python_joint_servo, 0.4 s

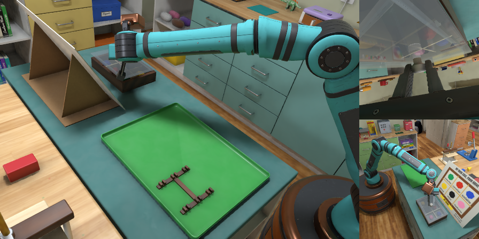R joints 26 33 75 -60 55 91, 880 -581 78, 6 -82 -57, 100 5 3, 23. Base. Camera 910 406 600, -22 -74 -63, -98 18 12
arm.servo_j([0.458, 0.570, 1.313, -1.046, 0.957, 1.590])
arm.gripper.move(0.023)
base.move(0.000, 0.000, 0.000)

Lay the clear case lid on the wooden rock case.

arm.servo_j([0.460, 0.571, 1.319, -1.038, 0.953, 1.589])
arm.gripper.move(0.000)
